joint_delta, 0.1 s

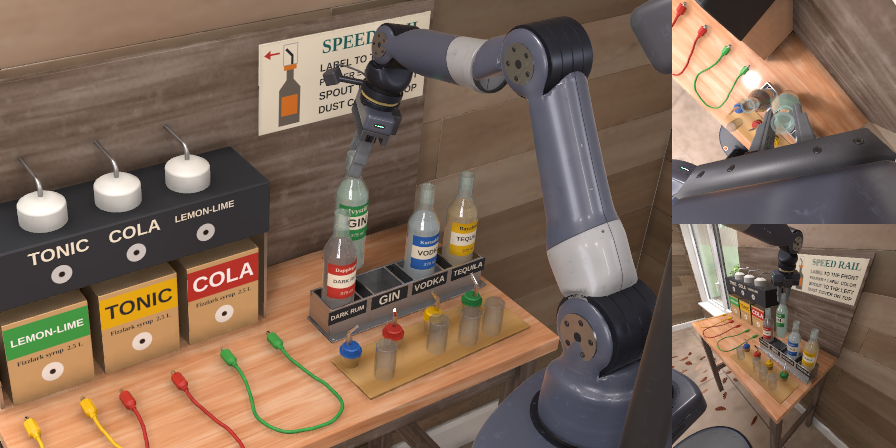R joints 20 37 66 14 70 -68, 592 -134 283, 20 18 -96, 69 -72 1, 27. Torso joints 520. Base. Camera -289 1112 1125, 50 -68 -53, -79 -61 5

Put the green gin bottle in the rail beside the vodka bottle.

R535451569509500423474 B500500500
